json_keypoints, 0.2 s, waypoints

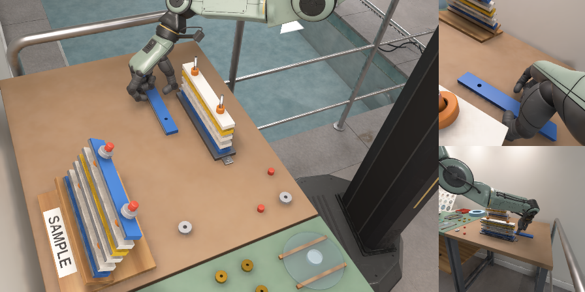R 663 -170 16, -9 24 -97, 94 34 0, 28, tips 22 23 129, 22 89 130, 8 52 89, -14 49 79. Base. Camera 733 692 812, -20 -63 -75, -98 20 9
{"arm": {"points": [674.1, -199.6, 132.3, 640.6, -178.5, 16.4, 685.9, -161.9, 16.4], "thumb": [22.3, 23.2, 129.0], "index": [22.1, 89.1, 130.1], "middle": [8.3, 52.1, 89.2], "ring": [-13.7, 48.5, 79.4]}, "base": [0.0, 0.0, 0.000]}

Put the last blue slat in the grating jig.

{"arm": {"points": [673.2, -200.7, 120.3, 640.9, -179.4, 4.2, 686.4, -163.2, 4.6], "thumb": [22.3, 22.7, 128.8], "index": [22.1, 89.2, 130.1], "middle": [8.3, 52.1, 89.3], "ring": [-13.7, 48.5, 79.5]}}
